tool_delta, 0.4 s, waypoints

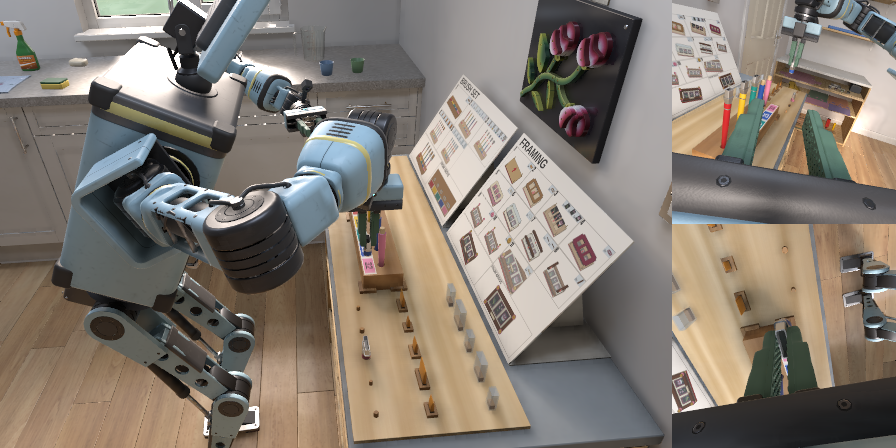R 47 521 738, -1 100 0, -100 -1 -7, 8. L -63 493 1182, 33 -4 -94, -94 0 -33, 36. Base. Camera 1559, -1 55 83, 100 2 0

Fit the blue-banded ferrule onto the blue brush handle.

R411475494500499500492 L500500500 B499500500
